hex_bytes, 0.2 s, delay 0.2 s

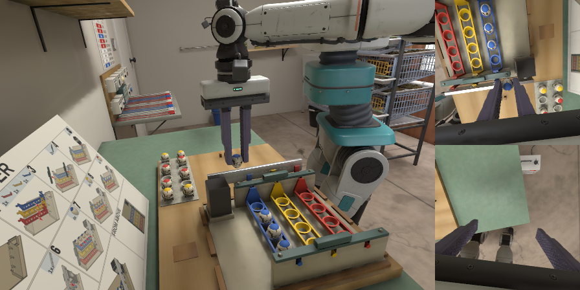R 39 150 1087, 0 100 0, 13 0 99, 128. L 24 245 501, -1 100 0, -98 -1 -22, 25. Base. Camera 396, -3 39 92, 100 7 0

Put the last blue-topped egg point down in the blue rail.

8008008008008008000008837AA9D780680A7E4D45800800800
